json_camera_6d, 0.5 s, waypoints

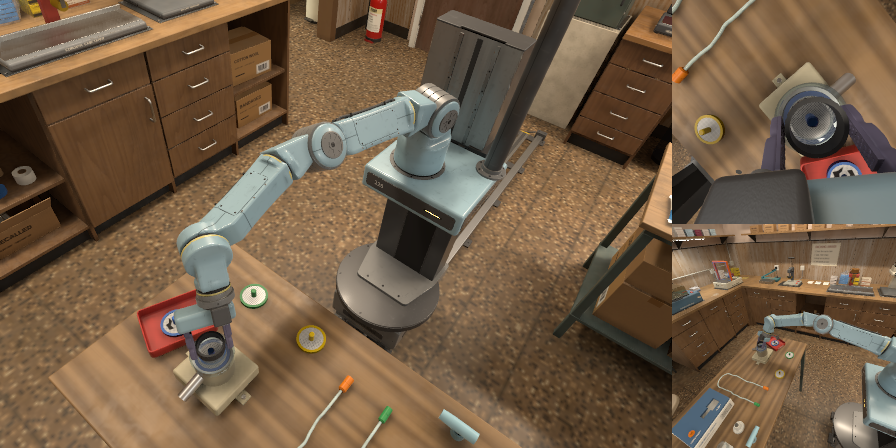R -212 227 835, 11 94 32, -91 23 -34, 56. Base. Camera 1706, 9 -68 -72
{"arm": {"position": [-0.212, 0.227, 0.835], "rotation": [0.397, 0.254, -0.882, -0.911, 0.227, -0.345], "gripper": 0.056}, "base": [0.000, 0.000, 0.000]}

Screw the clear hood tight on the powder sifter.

{"arm": {"position": [-0.212, 0.231, 0.832], "rotation": [0.260, 0.272, -0.927, -0.965, 0.107, -0.239], "gripper": 0.043}, "base": [0.000, 0.000, 0.000]}
